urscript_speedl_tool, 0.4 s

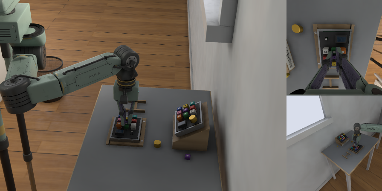R -45 834 1206, 0 100 1, -100 0 8, 9. Base. Camera 1694, 1 52 85, 100 -2 0

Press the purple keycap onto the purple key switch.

speedl(in_tool([0.005, -0.002, -0.027, 0.00, 0.00, 0.00]), a=5)
rq_move(235)
set_base([0.000, 0.000, 0.000])
